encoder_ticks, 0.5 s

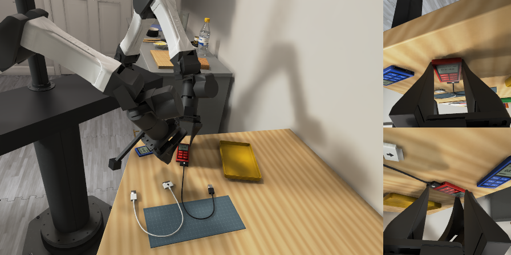R joints 30 53 61 37 62 -37, 517 32 46, 13 61 -78, -97 25 4, 49. L joints 12 34 102 18 68 -37, 497 165 14, 32 -45 -83, 81 59 0, 39. Camera 873 -416 526, -44 72 -54, 80 59 13
2394,2656,2739,2474,2757,1623,49,2188,2431,3209,2254,2826,1631,39

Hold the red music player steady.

2399,2670,2719,2476,2757,1609,46,2174,2468,3121,2363,2776,1486,29
